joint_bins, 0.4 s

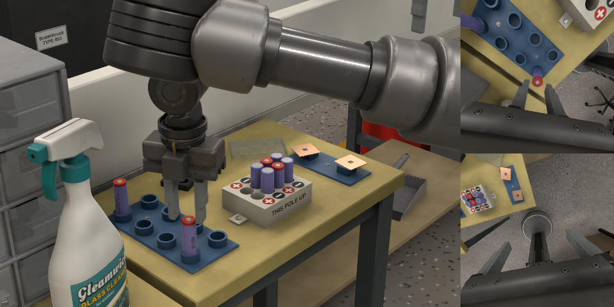R joints 156 9 -127 122 -34 44 -156, 376 -88 309, 0 0 -100, 0 -100 0, 110. L joints 118 52 -127 113 -70 10 87, 468 391 95, 0 0 -100, -87 -49 0, 32. Torso joints 850. Camera -281 972 681, 66 -59 -46, -67 -74 -2

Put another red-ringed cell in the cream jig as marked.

128 128 128 128 128 128 128 255 119 128 127 126 133 121 126 74 128
